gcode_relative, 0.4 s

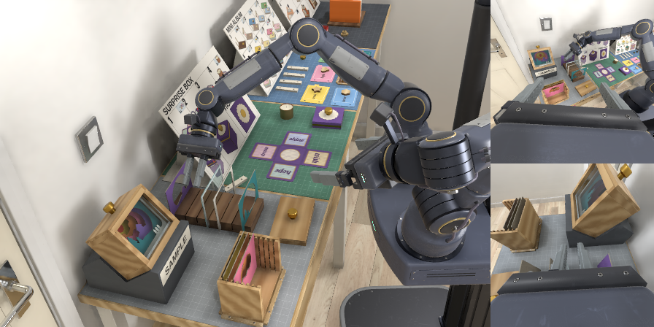R 650 8 171, 23 77 -59, 96 -28 0, 20. L 301 325 467, 60 -66 -46, -72 -69 4, 110. Base. Camera 392 1103 1072, 8 -79 -61, -100 -4 -9

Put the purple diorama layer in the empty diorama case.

T1 G91 G1 X43.7 Y-68.5 Z-4.2 A-1.1 B0.6 C-0.4 S20.1
T2 G91 G1 X0.1 Y-0.3 Z0.1
